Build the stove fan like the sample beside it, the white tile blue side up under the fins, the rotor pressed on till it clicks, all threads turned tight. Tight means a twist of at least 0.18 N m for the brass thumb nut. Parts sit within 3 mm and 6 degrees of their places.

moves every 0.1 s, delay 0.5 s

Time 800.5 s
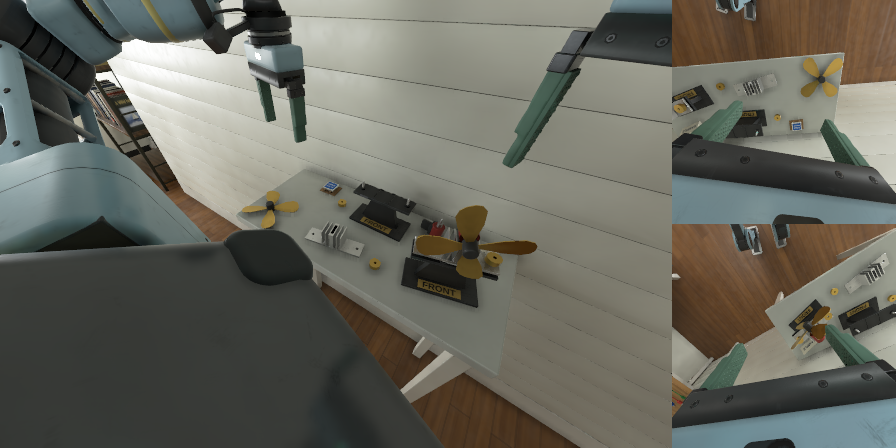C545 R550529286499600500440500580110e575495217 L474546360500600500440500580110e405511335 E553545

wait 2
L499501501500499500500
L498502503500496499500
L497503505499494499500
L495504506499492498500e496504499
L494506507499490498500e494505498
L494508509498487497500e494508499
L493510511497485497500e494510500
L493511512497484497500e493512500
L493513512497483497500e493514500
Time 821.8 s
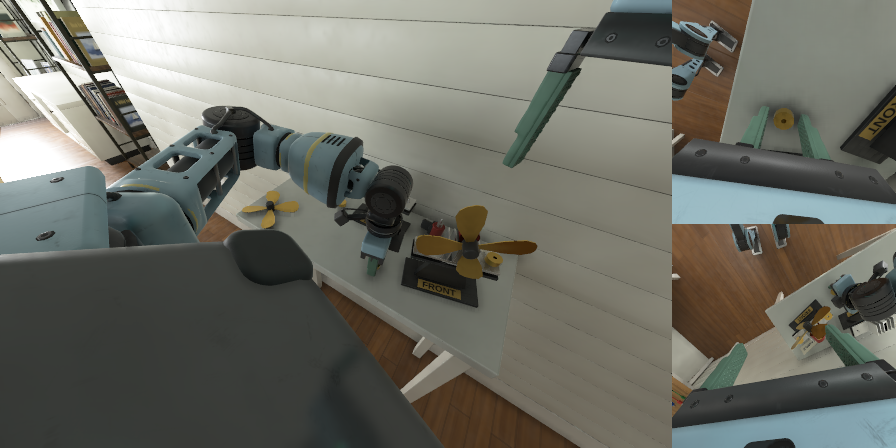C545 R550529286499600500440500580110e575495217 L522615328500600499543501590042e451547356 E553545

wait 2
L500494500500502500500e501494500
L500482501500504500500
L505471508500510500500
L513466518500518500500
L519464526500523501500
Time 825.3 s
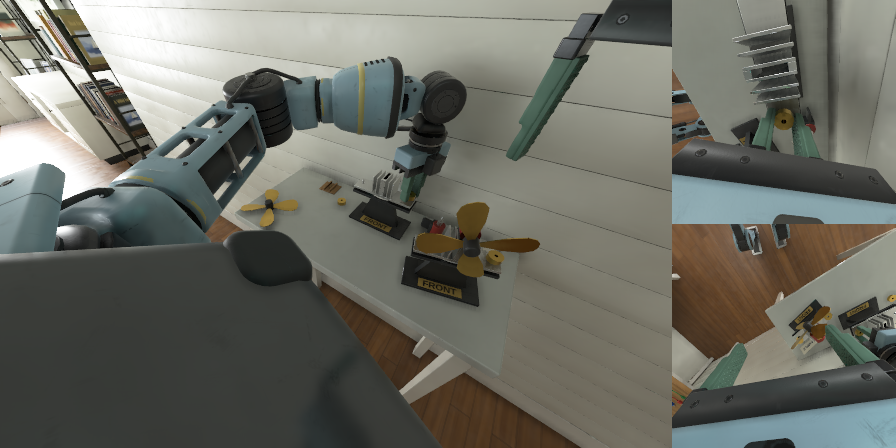C545 R549527286499600500440500580110e574494217 L544586357499600500586501551024e467534353 E553545

L500501499500533500500
L500501499500521500500e499498500
hold
hold
hold
L500500500500500500500
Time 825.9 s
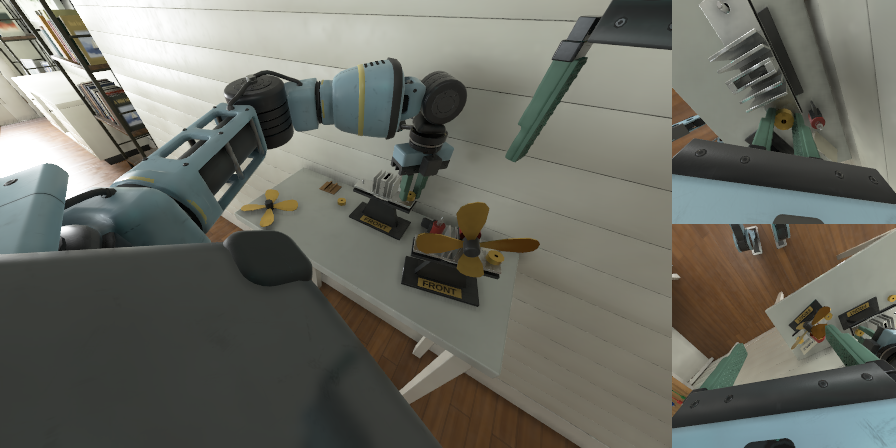C545 R549527286499600500440500580110e574494217 L544586357498600500598502520024e467535353 E553545

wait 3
L500500500500490500510
L500501500500479500500
L500501500500463499500
L500500500500450499500e497497501
L499499500500444499500
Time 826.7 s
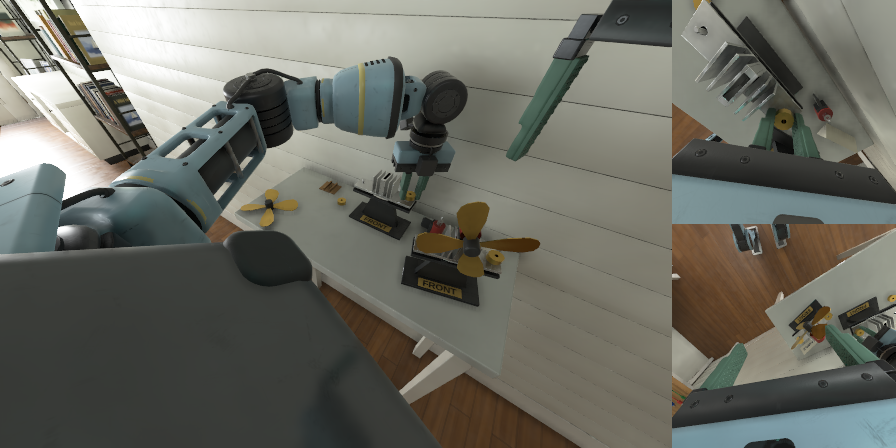C545 R549527286499600500440500580110e574494217 L544586357498600500600502501024e467534353 E553545

L500498500500443500500
L500499500500442500500e500497500
L500500500500440500500
L500500500500439500500
L500501500499439500500e500498500
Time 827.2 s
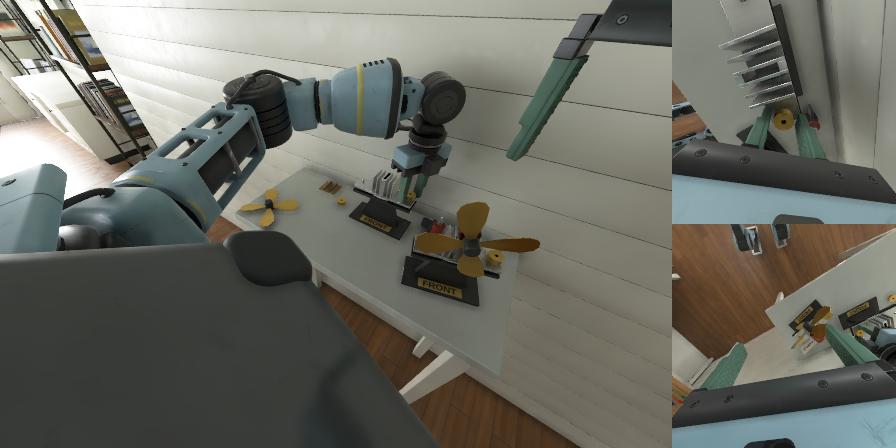C545 R549527286499600500440500580110e574494216 L544586357499600500587501549034e467534353 E553545

L500500500499440500500
L500500500499440500500
Re499500500 L500501500499440500500e500497500
L500500500500439500500
L500499500500440500500
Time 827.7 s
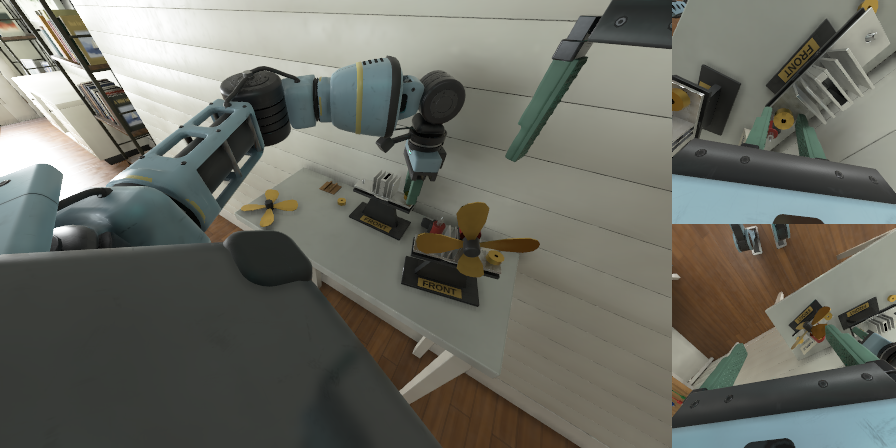C545 R549527286499600500440500580110e574494217 L544586357500600500497500600034e466534353 E553545

L500499500499440500500e500496499
L500500500499439500500
L500500500499439500500
L500499499499440500500e501498500
L500500500499441501500
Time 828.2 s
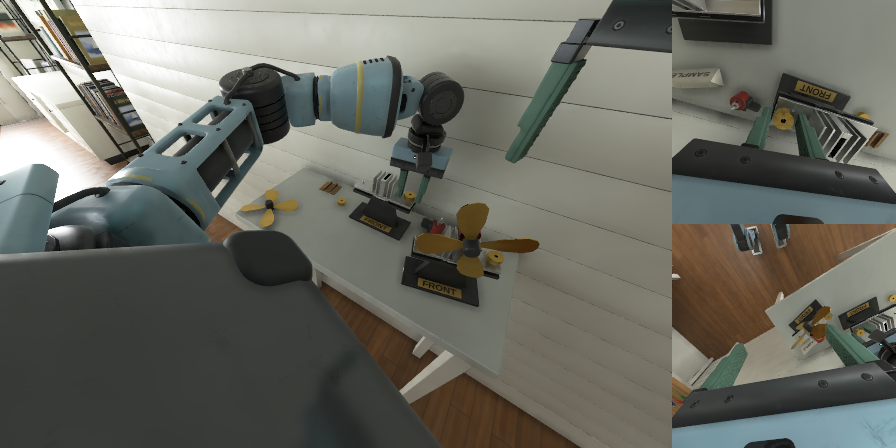C545 R549527286499600500440500580110e574494216 L544586357500600500409500541034e466532353 E553545

L500500500500460500500
L500502500500483500500
L500500500
hold
L500500500500501500480
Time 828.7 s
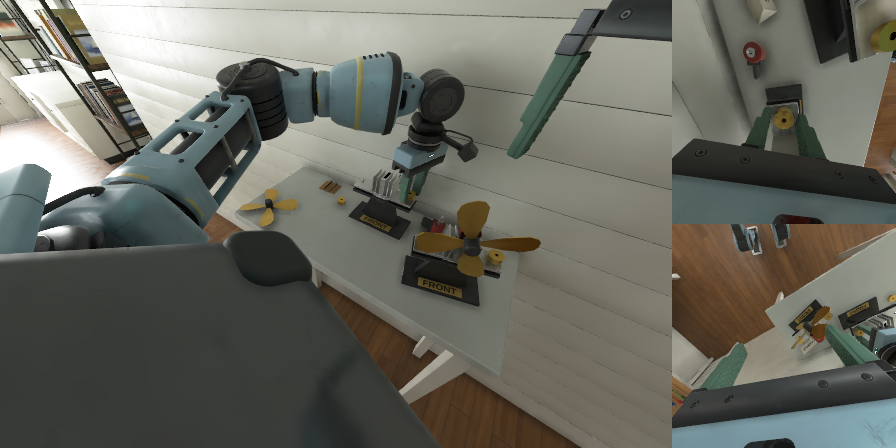C545 R549527286499600500440500580110e574494216 L544586357500600500423500436034e466531353 E553545

L500500500500508500500e499495499
L500500500500518500500
L500500500501534500500
L500500500501550500500
L500500500501558500500
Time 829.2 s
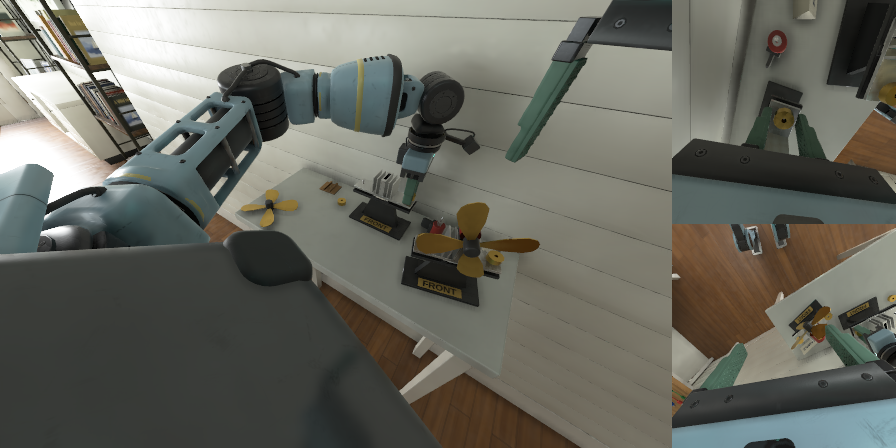C545 R549527286499600500440500580110e574494216 L544586357500600500451500413034e466531353 E553545

L500500500500560500500e499502500
L500500500500561499500
L500500500501561499500e498500500
L500500500501560499500
L500500500501560499500
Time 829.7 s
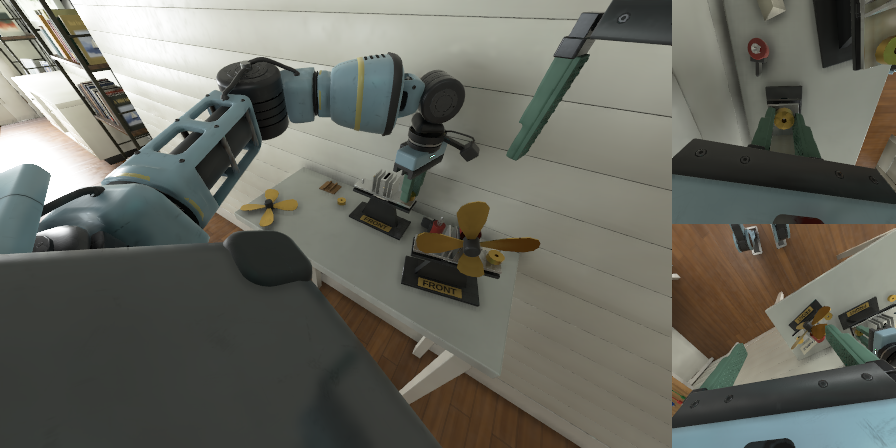C545 R549527286499600500440500580110e574494216 L544586357500600500416500445025e466531353 E553545

L500500501500561499500e499503501
L500500501500561500500
L500500500500560500500
L499500500500560500500e499501501
L499500500500561499500
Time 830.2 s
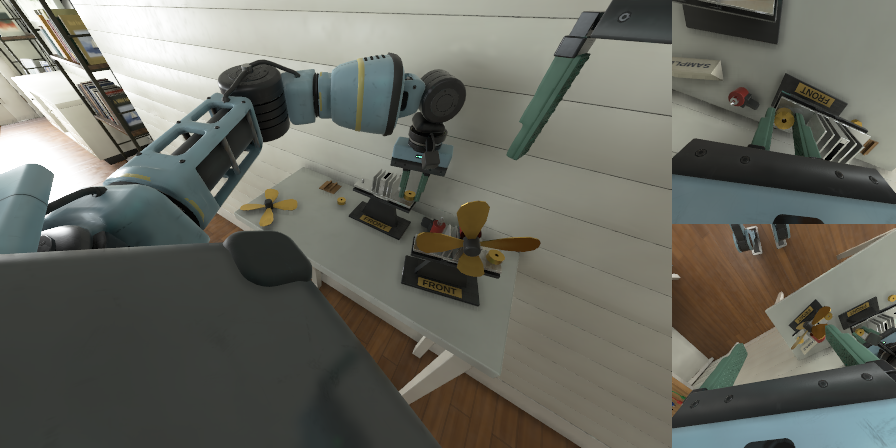C545 R549527286499600500440500580110e574494216 L544586357499600500409500541025e466532353 E553545

L499500500501561499500
L499500500501560500500e499499501
L500500501501560500500
L500500501501560500500
L500500501501558499500e499500501
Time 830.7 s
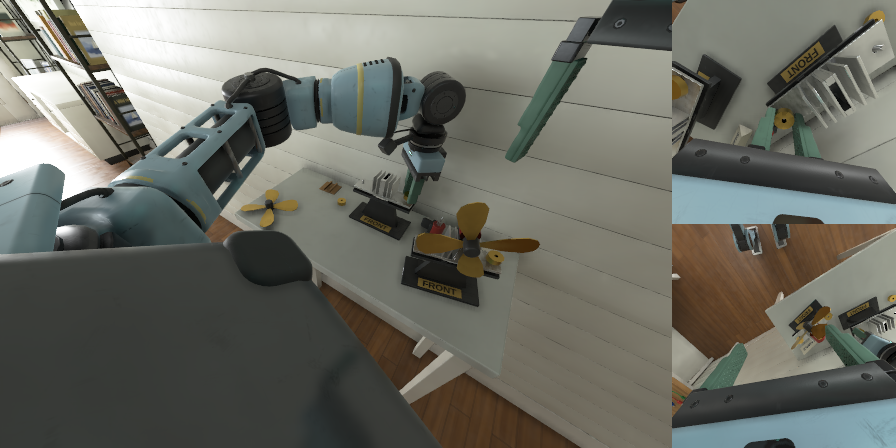C545 R549527286499600500440500580110e574494216 L544586357499600500508500600025e467534353 E553545

L500500501501541499500
L500500501501518499500
hold
hold
L500500500500490500510
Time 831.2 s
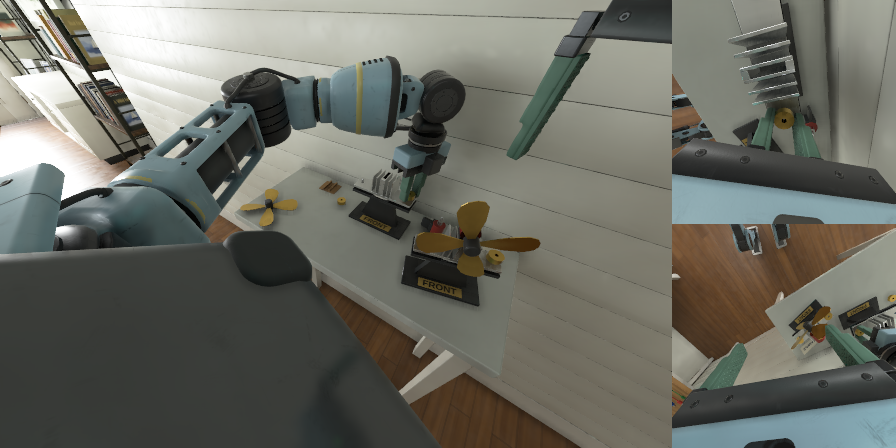C545 R549527286499600500440500580110e574494216 L544586357499600500593501537025e466534353 E553545

L500500500500479500509
L500500500500462499500
L500500500500448500500
L500500500500441500500e500496500
L500500500500440500500
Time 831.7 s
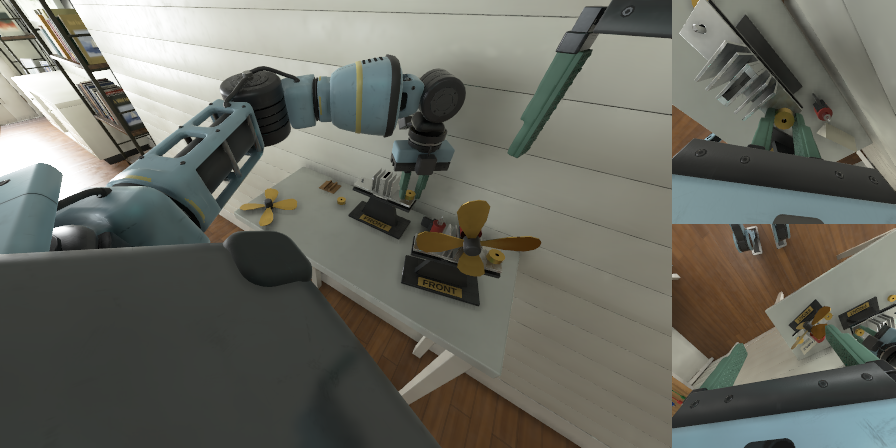C545 R549526285499600500440500580110e574494216 L543585357500600500600500501025e466534353 E553545

L500500500500440500500
L500501499499440500500e501498501
L500500500499439500500
L500499500499439500500
L500500500499440500500e500497500
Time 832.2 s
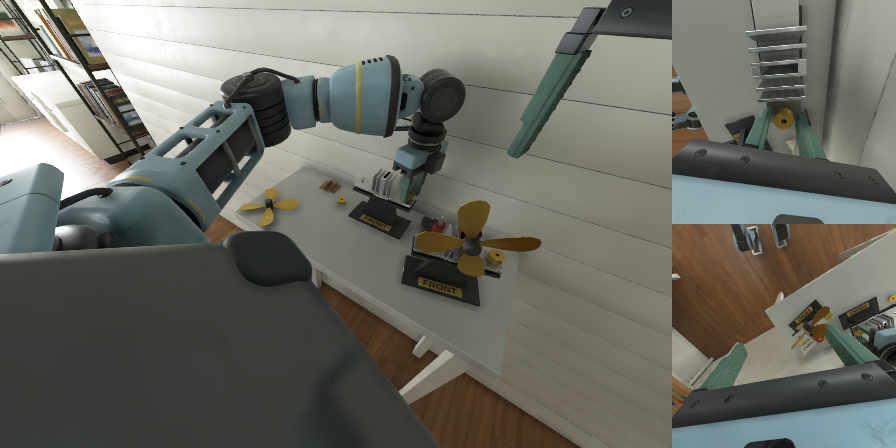C545 R549526285499600500440500580110e574494216 L544586357500600500573500568034e466534353 E553545

L500500500500440500500
L500500500500439501500
Re499501500 L500501499499439501500e501497499
L500500500499440500500
L500499500500440500500
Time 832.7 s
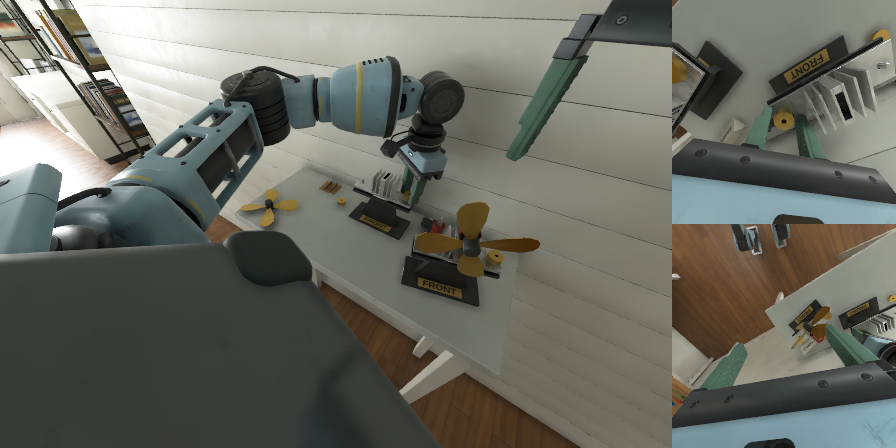C545 R549527286499600500440500580110e574494216 L544586357500600500471500596034e466534353 E553545

Re500500499 L500499500500440500500e499496500
L501500500500439500500
L500500500500439500500
L500500500499444500500e499495499
L500500500499465500500
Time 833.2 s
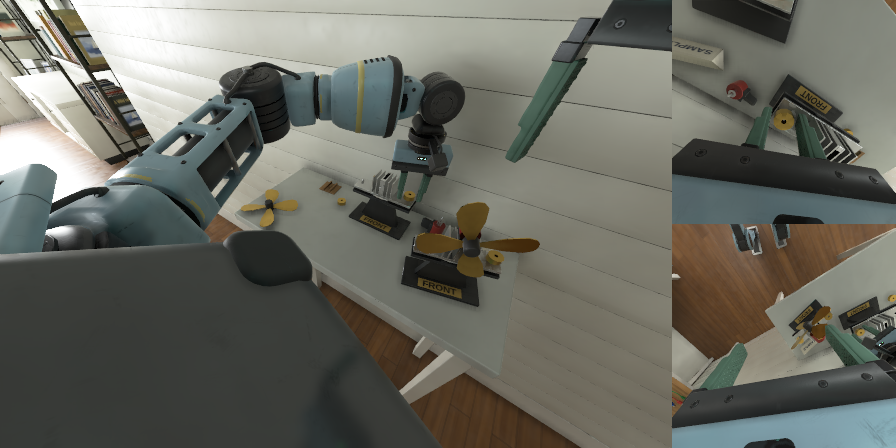C545 R549527286499600500440500580110e574494216 L544586357500600500401500516034e466532353 E553545

L500500500500487500500
hold
hold
L500500500500509500480
L500500500500521500500
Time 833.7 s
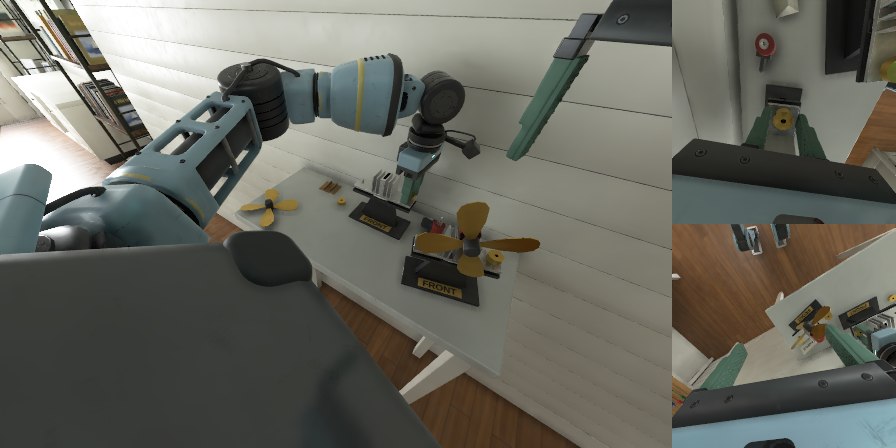C545 R549527286499600500440500580110e574494216 L544586357500600500441500419034e466530353 E553545

L500500500500538500500
L500500500500552499500
L500500500501559499500e499503501
L500500500501560500500
L500500500501561499500e500499500
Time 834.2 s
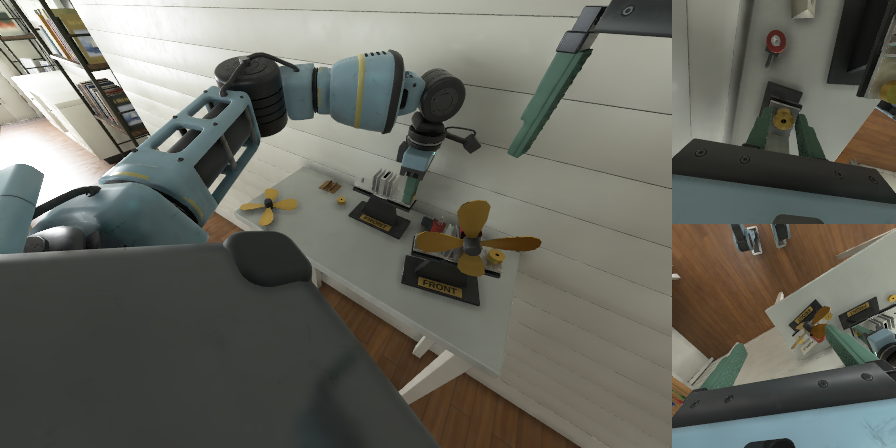C545 R549526285499600500440500580110e574493216 L544585357500600500447500415027e466529352 E553545

L500500500501561499500
L500500500501561499500
L500500500500560499500e500504500
L500500500500560499500
L500500500500561499500e500502501
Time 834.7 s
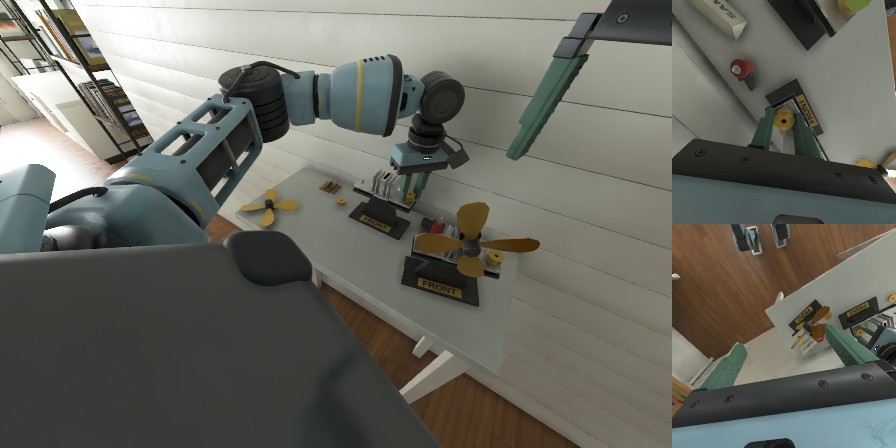C545 R549527286499600500440500580110e574494216 L544586357500600500402500480026e466532353 E553545

L500500500500561500500
L500500500500560499500e500500501
L500500500500560499500
L500500500501561499500
L500500500501561499500e500500501
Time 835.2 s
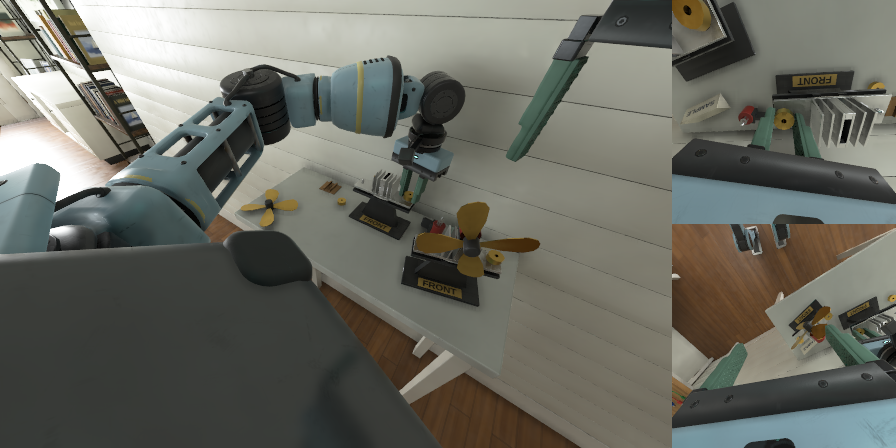C545 R549527286499600500440500580110e574494216 L544586357499600500439500579026e466533353 E553545

L500500500501560499500
L500500500501559499500
L501500500501556499500
L501501500500536499500e499498500
L500500500500514499500
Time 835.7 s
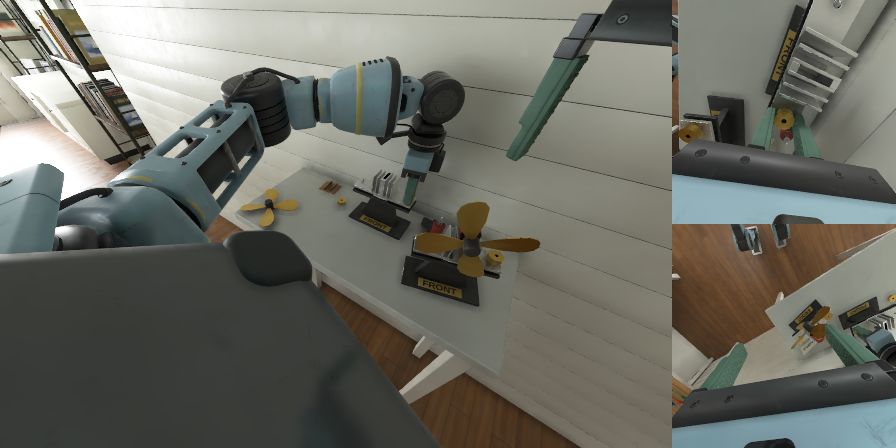C545 R549527286499600500440500580110e574494216 L544586357500600500554500584026e466534353 E553545

L500500500
hold
L500500500500499499510
L500500500500492499508
L500500500500481499500
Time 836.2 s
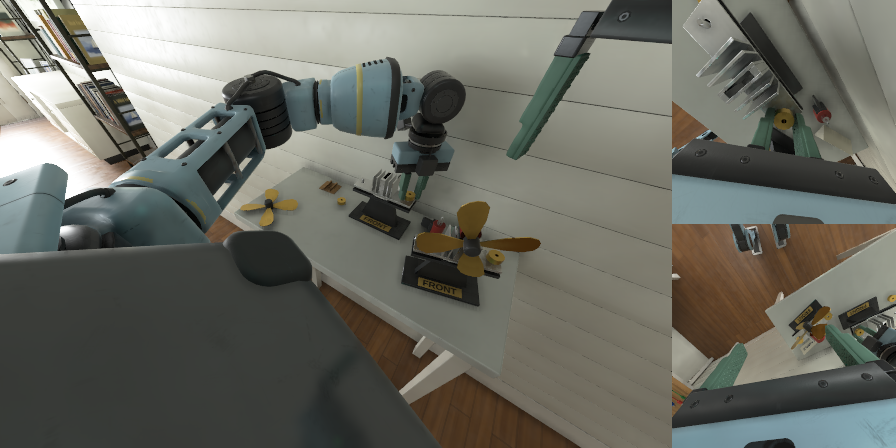C545 R549527286499600500440500580110e574494216 L544586357499600500600501503026e467535353 E553545

L500500500500464500500
L500500500500449500500
L501500500500442500500e500498500
L500500500499440500500
L500500500499439500500
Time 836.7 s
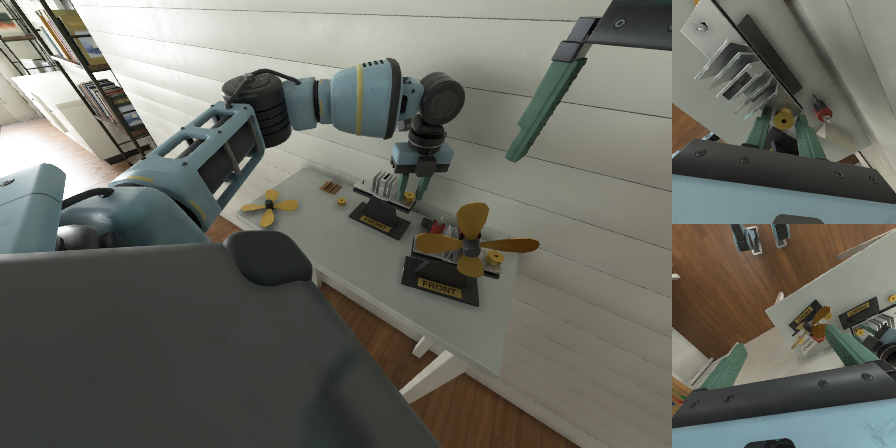C545 R549527286499600500440500580110e574494216 L544586357500600500600500506034e466534353 E553545

L500500500499439500500e500496501
L500501500500440501500
L500500500500440501500
L500500500499440500500e500499501
L500500500499440500500
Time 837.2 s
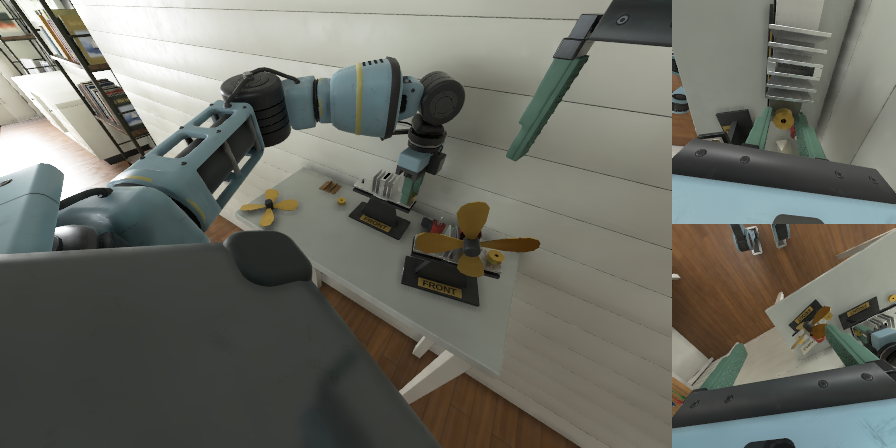C545 R549527286499600500440500580110e574494216 L544586357500600500558500581034e466534353 E553545

L500500500500439500500e499496500
Re501503501 L500500500500439500500
L500499500500440500500e499495499
L499501500499440500500
L501498500499440500500
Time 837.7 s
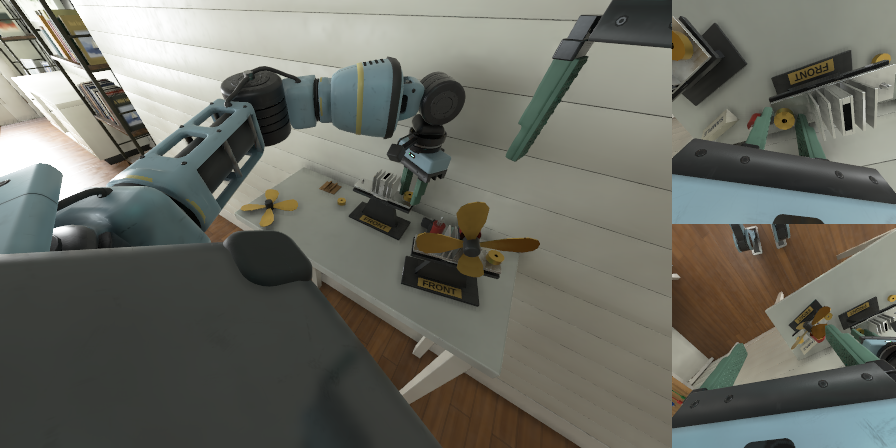C545 R549527286499600500440500580110e574494216 L544586357500600500462500593034e466533353 E553545

L500500500499439500500e500498500
L500501500500439500500
L500501500500443500500e500495499
L500501500499462500500
L500498500500485500500
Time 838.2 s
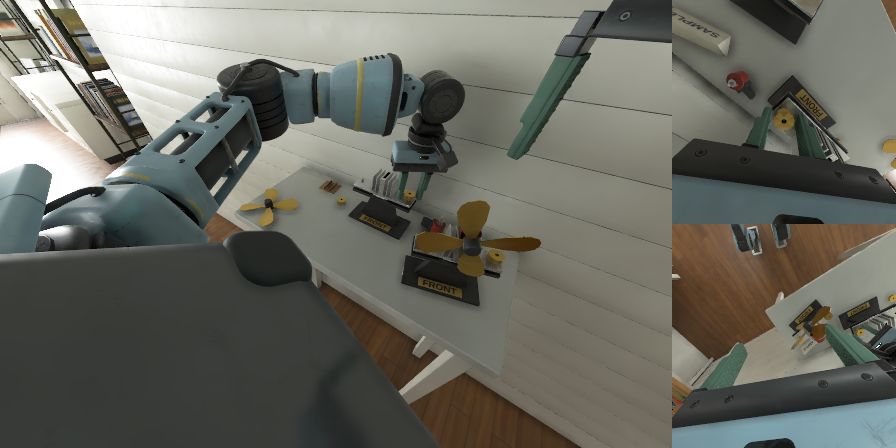C545 R549526285499600500440500580110e574494216 L543586357500600500400500496034e466531353 E553545

L500498500
L500501500500500500500
L500501500500501500480
L500500500500509500500
L500500500500519500500
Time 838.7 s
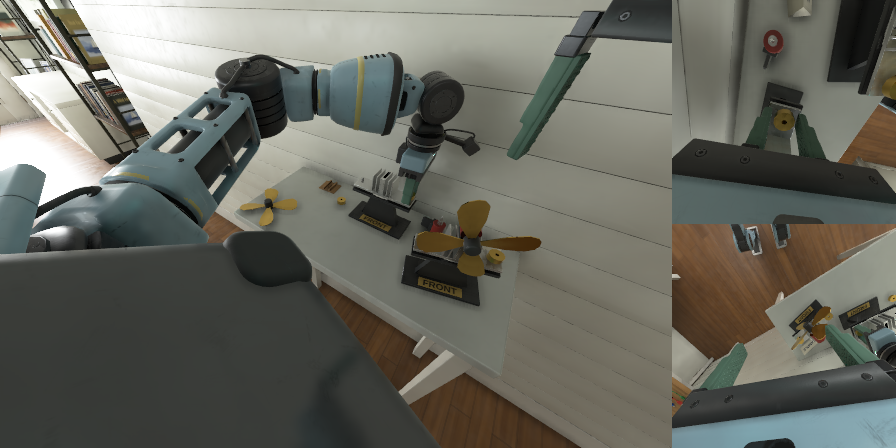C545 R549526285499600500440500580110e574494217 L543586357500600500449500414034e466529353 E553545

L500500500500535500500
L500500500500551500500e499501500
L500500500500559500500
L500500500501560500500
L500500500501560499500e500503501
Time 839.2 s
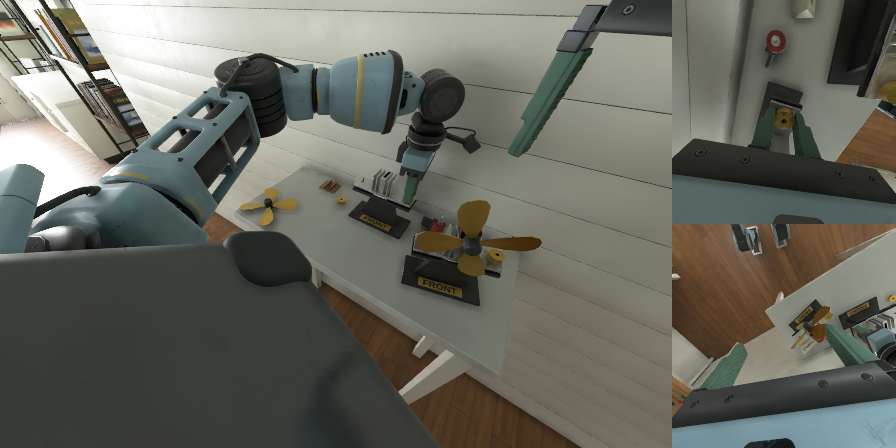C545 R549526285499600500440500580110e574494216 L543585357500600500447500415025e466529353 E553545

L500500500500559499500
L500500500500546500500
L500500500500530500500
L500500500500522500500e500499501
L500500500500520500500
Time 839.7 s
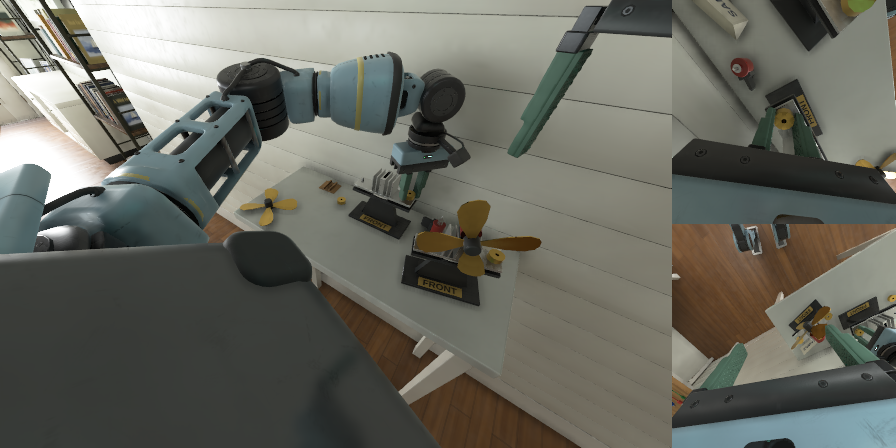C545 R549526285499600500440500580110e574494216 L543585357500600500401500488025e466531353 E553545

L500500500500519500500
L500500500500520500500
L500500500500533500500e500500501
L500500500501549499500
L500500500501558499500e499501501
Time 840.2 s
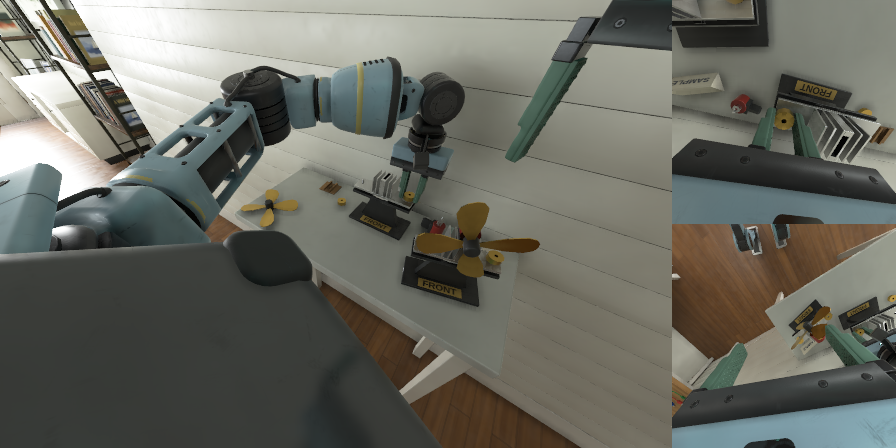C545 R549527286499600500440500580110e574494217 L544587357500600500420500559025e467533353 E553545

L500500500501559500500
L500500500501547500500
L500500500500531500500
L500500500500522500500e500498500
L500500500500520500500
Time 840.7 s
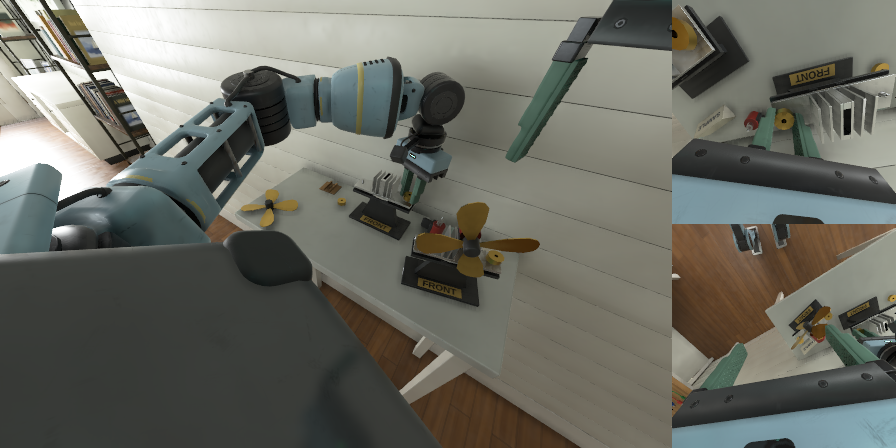C545 R549527286499600500440500580110e574494217 L544587357500600500464500593025e466534353 E553545

L500500500500520500500
L500500500500520500500
L500500500501531500500
L500500500501548499500e499499501
L500500500500557499500
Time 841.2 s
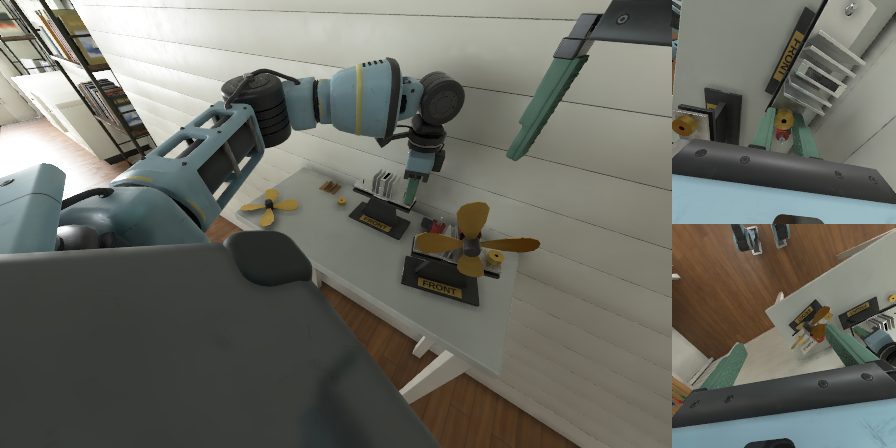C545 R549527286499600500440500580110e574494216 L544586357500600500538500592025e466534353 E553545

L500501500500558499500
L500500500500543499500
L500500500500520499500
hold
hold
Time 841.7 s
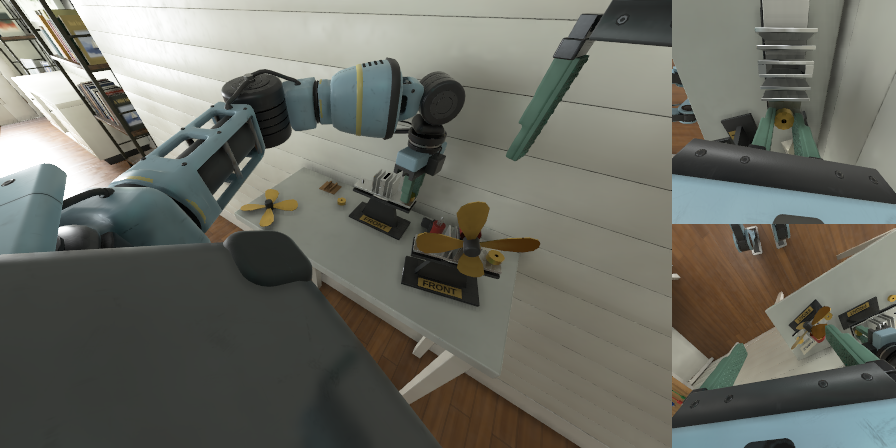C545 R549527286499600500440500580110e574494216 L544586357500600500582500558024e466534353 E553545

L500500500500490499510e499496500
L500500500500479499500
L500500500500462500500
L500500500500448500500
L500500500500441500500e499498500
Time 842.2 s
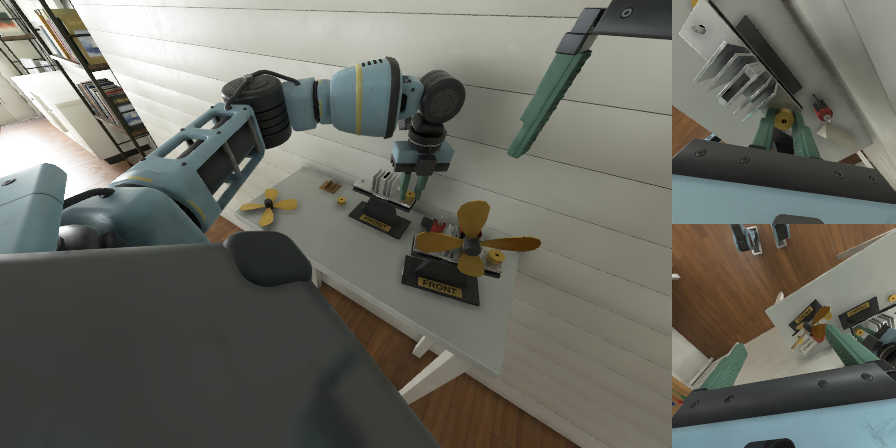C545 R549526285499600500440500580110e574494216 L544586357499600500600501501024e466535353 E553545

L500501500500439500500
L500500500499440500500e499496500
L500500500499440500500
L500499500500439500500
L500501500500439500500e500498501
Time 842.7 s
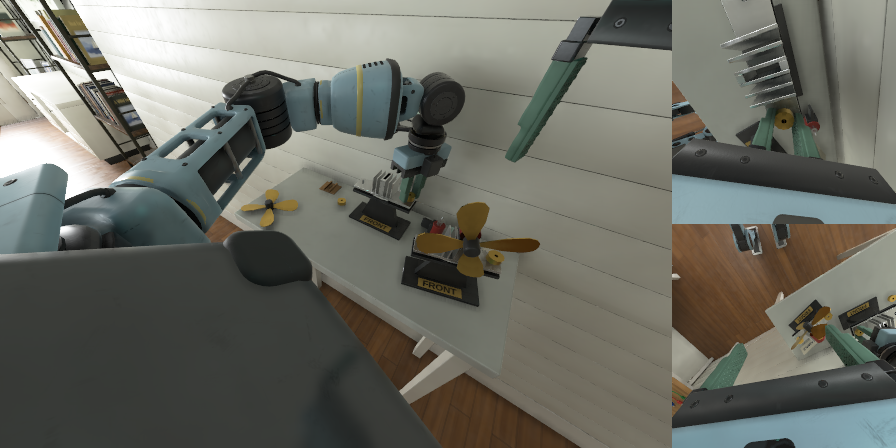C545 R549527286499600500440500580110e574494217 L544587357500600500586500550024e467535353 E553545

L500500500500440500500
L500500500499440500500
L500500500499439500500e500497500
L500500500499439500500
L501499500500440500500
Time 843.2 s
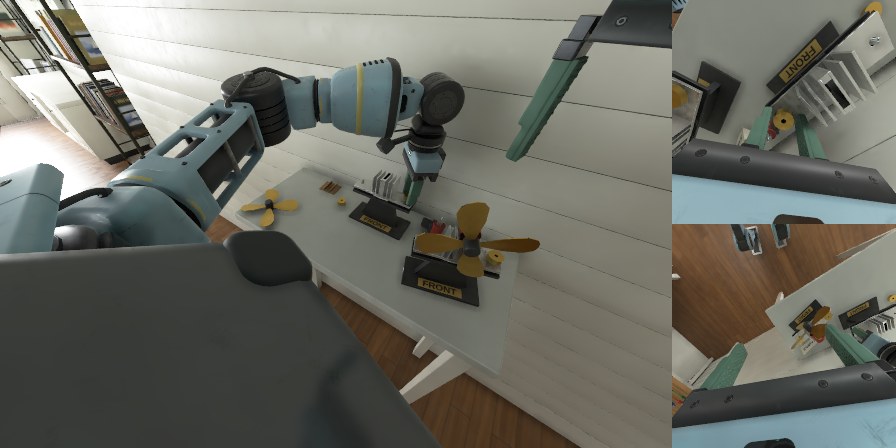C545 R549527286499600500440500580110e574494216 L544587357500600500493500600034e466534353 E553545

Re499501500 L500501500500440500500e500497500
L500500500500440500500
L500500499499440500500e499495499
L500500500499439500500
L500499500499443500500
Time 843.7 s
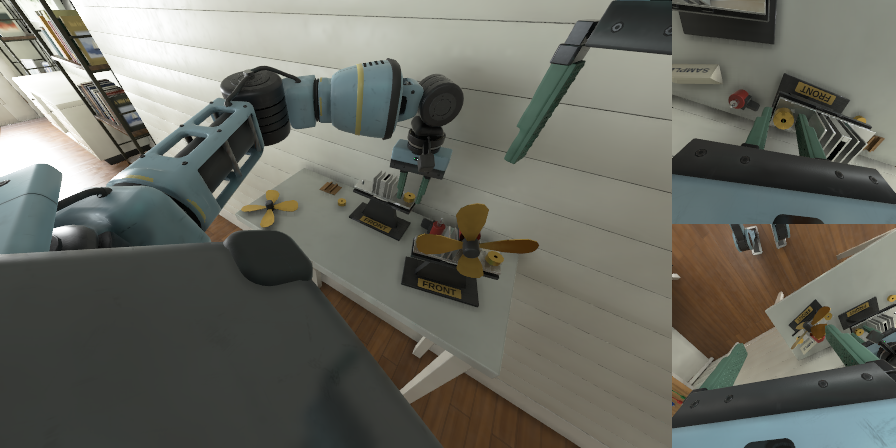C545 R549528286499600500440500580110e575495217 L544587357500600500407500537034e466533353 E553545

L500499500500465500500
L500501500500487500500
L500501500
L500500500
L500500500500502500480
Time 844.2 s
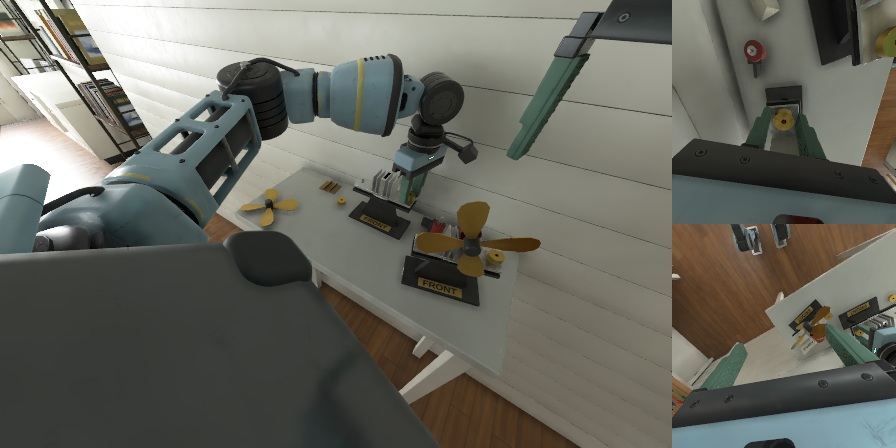C545 R549527286499600500440500580110e574494216 L544586357500600500426500433034e466530353 E553545

L500500500500509500500
L500500500500520500500
L500500500500538500500e501500500
L500500500501552500500
L500500500501559500500e500501500
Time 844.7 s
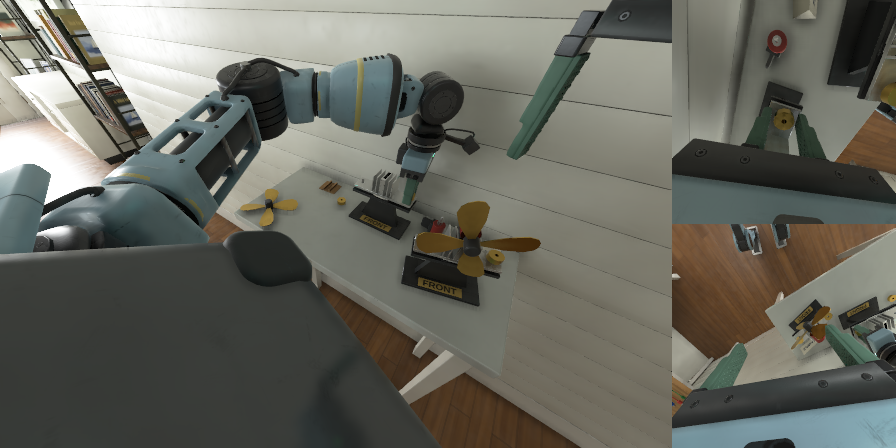C545 R549527286499600500440500580110e574494216 L544586357500600500451500413034e466531353 E553545

L500500500501560500500
L500500500501560500500e500502500
L500500500501561499500
L500500500500561499500e499502501
L500500500500561499500
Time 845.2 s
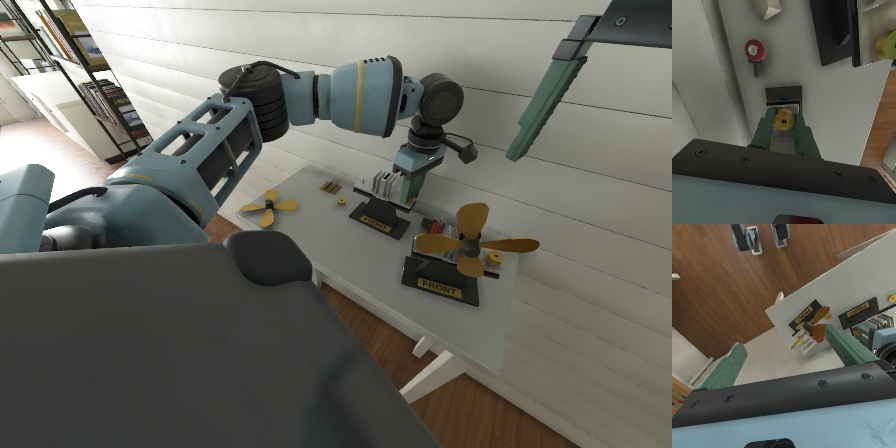C545 R549527286499600500440500580110e574494216 L544587357500600500414500449026e466532353 E553545

L500500500500561499500e499501501
L500500500500560499500
L500500500500560499500
L500500500500560499500e499500501
L500500500501561499500
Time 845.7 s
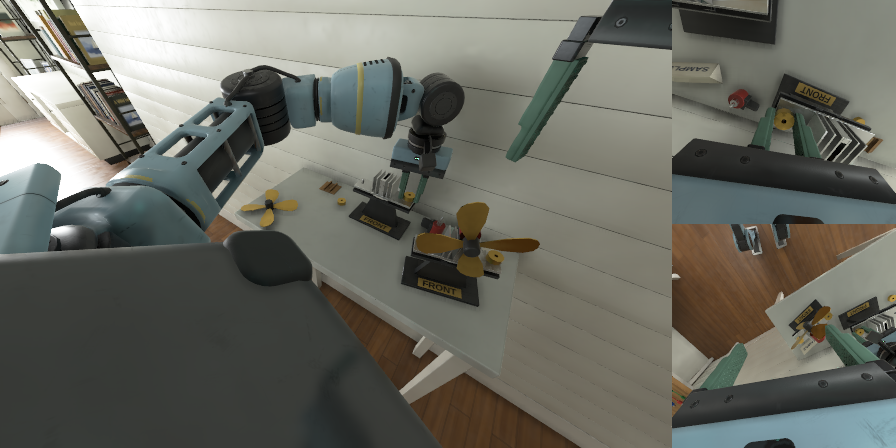C545 R549527286499600500440500580110e574494216 L544587357500600500411500545026e467533353 E553545

L500500500501561499500
L500500500501560500500e500501500
L500500500501560500500
L500500500501559499500
L500500500500556499500e499500501
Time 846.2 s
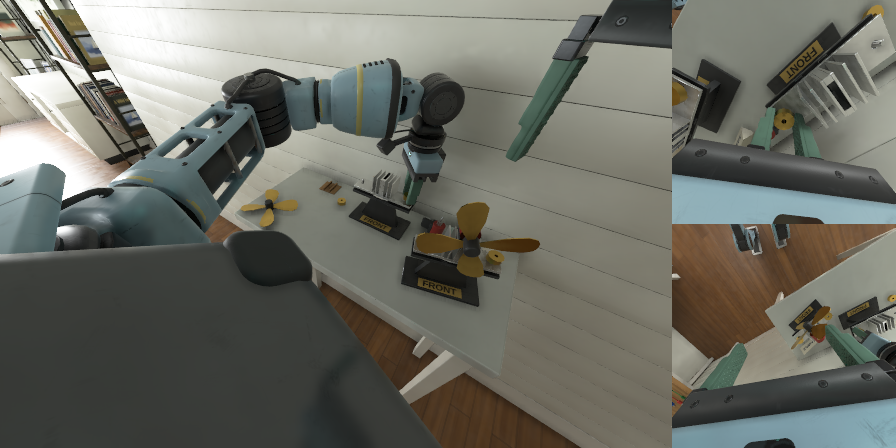C545 R549527286499600500440500580110e574494216 L544587357499600500512500599026e466534353 E553545

L500500500500537499500
L500500500
hold
L500500501500500499500
hold
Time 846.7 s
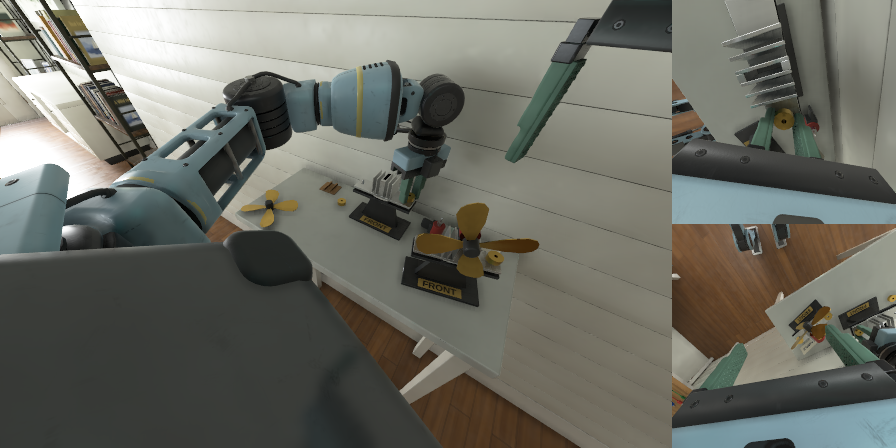C545 R549528286499600500440500580110e574494216 L544587357499600500594501533026e467536353 E553545

hold
L500500501500491499510
L500500500500479499508
L500500500500462499500
L500500500500448500500
L500500500500441500500e500496500
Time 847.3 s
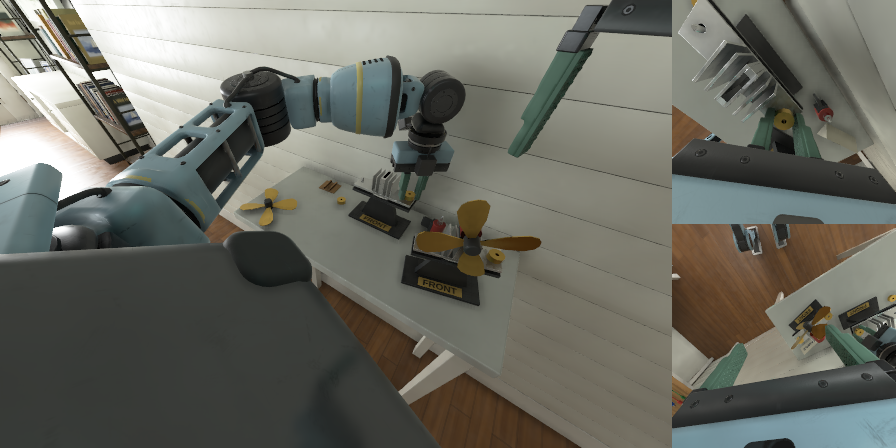C545 R549526285499600500440500580110e574494216 L543586357499600500600501501026e466534353 E553545

L501500500500440500500
L501500500499440500500
L500501500499440500500e500498500
L500500500499439500500
L500500499500439500500
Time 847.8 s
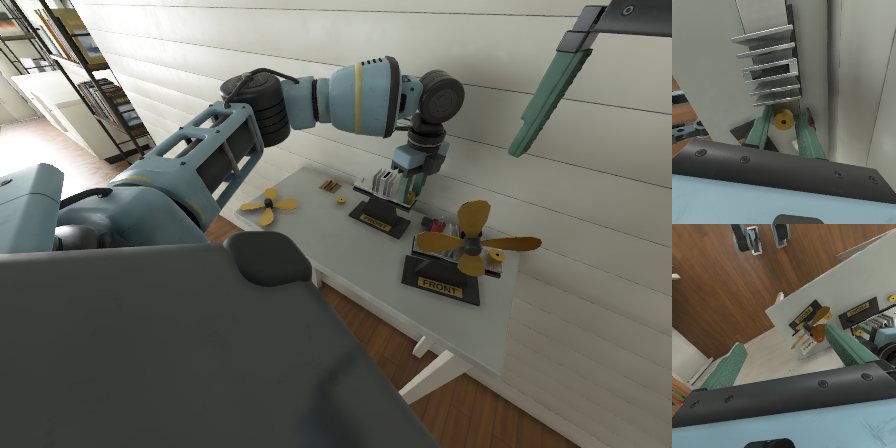C545 R549526285499600500440500580110e574494216 L543586357500600500580500560034e466534353 E553545

L499501499499439501500e501498500
L500500500499440500500
L500499501500440500500
Re499500500 L500500500500440500500e500497500
L500500500499439500500
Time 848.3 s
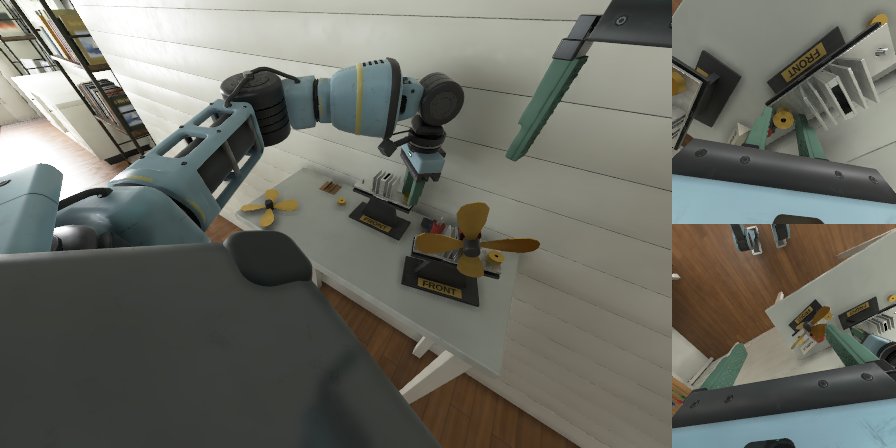C545 R549527286499600500440500580110e574494216 L544587357500600500481500598034e466534353 E553545

L500500500499439500500e501495499
L500500500499439500500
L500499500500440500500
L500500500500440500500e500498500
Re501503501 L500500500499444500500
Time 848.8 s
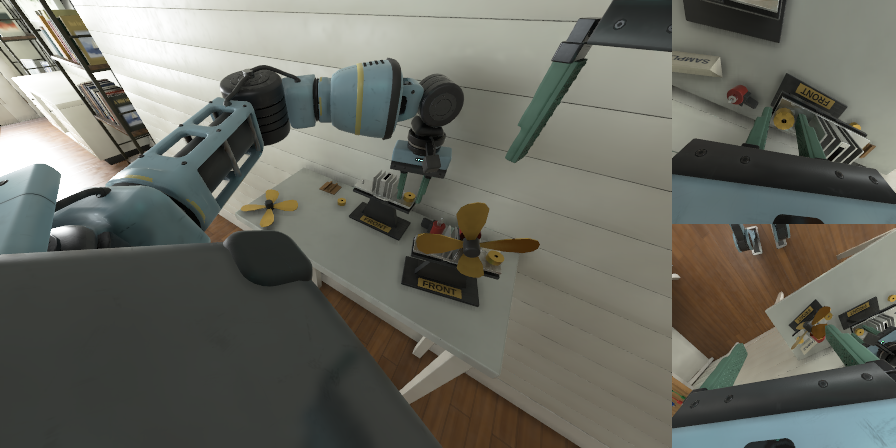C545 R549527286499600500440500580110e574494216 L544587357500600500404500527034e466533353 E553545

L500500500499464500500e500498500
hold
L501498500
hold
L500500500501501500480
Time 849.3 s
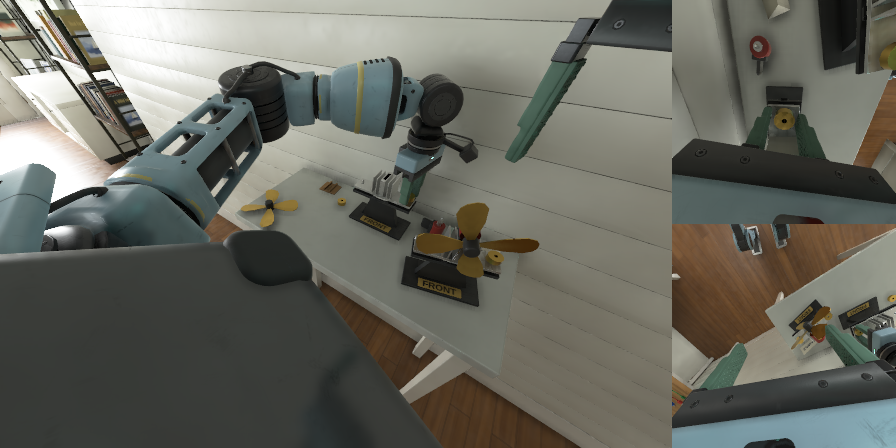C545 R549528286499600500440500580110e574494216 L544587357500600500433500425034e466532353 E553545

L500500500501509500500
L500500500500520500500
L500500500500536500500
L500500500500550500500e500502501
L500500500500557500500
